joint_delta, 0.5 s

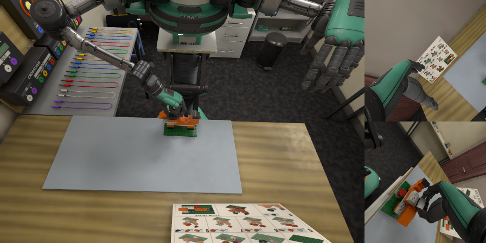R joints 80 55 -101 122 78 -37 -30, 370 -47 147, 24 2 -97, -3 100 1, 26, tips 15 25 124, 23 66 125, 6 65 126, -10 42 56, -22 42 51. L joints 80 61 -37 109 79 -99 25, 458 261 486, 0 0 -100, -97 25 0, 96, tips 15 12 123, 21 -106 124, 4 -106 125, -13 -107 122, -28 -104 102. Torso joints 345. Base. Camera 773 -18 739, -53 1 -85, -3 100 3

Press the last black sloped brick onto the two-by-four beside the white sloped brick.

R498498500497499501500485t501528491i499487496m499485494r500500500l500500500 B500500500
